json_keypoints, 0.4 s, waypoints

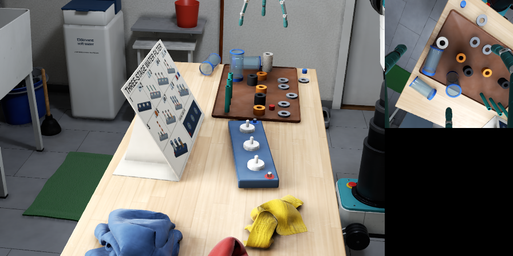R 496 -172 1045, 0 0 -100, 0 100 0, 175, tips 0 -96 200, 83 48 200, -83 48 200. Base. Camera 507 1922 1642, 11 -88 -46, -99 -13 0
{"arm": {"points": [495.7, -171.8, 1165.4, 495.6, -269.2, 1045.4, 495.6, -74.3, 1045.5], "thumb": [0.0, -96.2, 199.6], "index": [83.2, 47.9, 199.6], "middle": [-83.2, 48.0, 199.6]}, "base": [0.0, 0.0, 0.000]}

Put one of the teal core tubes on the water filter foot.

{"arm": {"points": [495.6, -174.2, 1164.7, 495.5, -271.6, 1044.7, 495.5, -76.7, 1044.8]}, "base": [0.0, 7.4, 0.011]}
